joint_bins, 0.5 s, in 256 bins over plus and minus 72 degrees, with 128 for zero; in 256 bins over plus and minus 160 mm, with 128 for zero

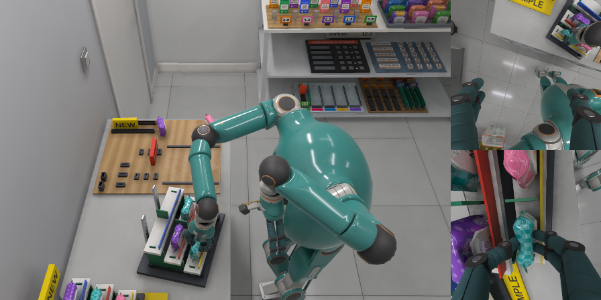R joints 95 16 -78 82 77 -90 -67, 445 78 126, 18 -10 -98, -86 46 -21, 18, tips 0 -17 145, 12 18 147, -12 17 147. L joints 169 90 -119 101 -45 115 -48, 279 323 522, 0 0 -100, 0 -100 0, 126, tips 0 75 145, 12 -74 147, -12 -74 147. Torso joints 485. Base. Camera 544 954 1543, -16 -67 -73, -97 25 -1

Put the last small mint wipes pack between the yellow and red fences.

128 128 128 128 128 128 128 67 128 120 128 128 134 129 128 134 128 128 128 128 128 128 128 128 255 128 128 128 128 128 128 128 128 128 128 128 128 128
